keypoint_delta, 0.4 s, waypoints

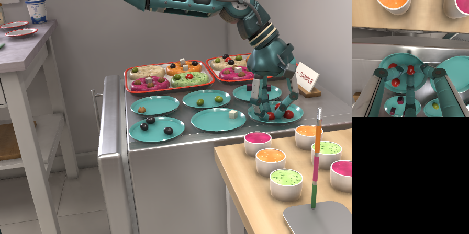R 178 365 815, 0 100 0, -94 0 33, 17, tips 0 -16 153, 15 9 153, -14 8 152. Base. Camera 1235, -3 41 91, 100 8 0

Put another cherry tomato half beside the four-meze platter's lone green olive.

R500500500485500506516500495t500505498i495496498m505497498 B500500500
